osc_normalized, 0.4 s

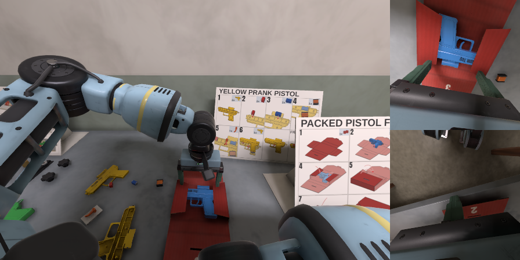R 295 36 816, 13 6 -99, -43 90 0, 0. L 494 179 838, 0 1 -100, -44 90 1, 107. Base. Camera 221 44 1230, 74 42 -53, 49 -87 0

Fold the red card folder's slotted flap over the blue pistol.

[0.042, 0.014, -0.003, 0.052, -0.108, 0.000, 1.00, 0.000, 0.000, 0.000, 0.000, 0.000, 0.000, -0.95, 0.000, 0.000, 0.000]
